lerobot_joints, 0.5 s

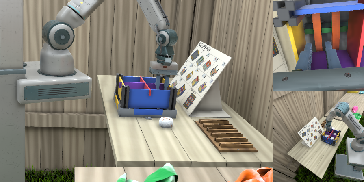R joints 4 38 -38 116 39 39 44, 441 -244 98, 2 2 -100, -94 35 -1, 24. Torso joints 544. Base. Camera -481 -1554 544, 50 82 -28, 86 -50 8
{"j1.pos": 3.5, "j2.pos": 37.8, "j3.pos": -37.6, "j4.pos": 115.8, "j5.pos": 39.0, "j6.pos": 39.4, "j7.pos": 43.9, "grip.pos": 22, "t1.pos": 544.2, "forward.pos": 0.0, "left.pos": 0.0, "turn_left.pos": 0.0}

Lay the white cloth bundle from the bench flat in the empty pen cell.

{"j1.pos": -1.6, "j2.pos": 32.9, "j3.pos": -43.2, "j4.pos": 115.3, "j5.pos": 32.6, "j6.pos": 43.8, "j7.pos": 49.4, "grip.pos": 22, "t1.pos": 544.1, "forward.pos": 0.0, "left.pos": 0.0, "turn_left.pos": 0.0}
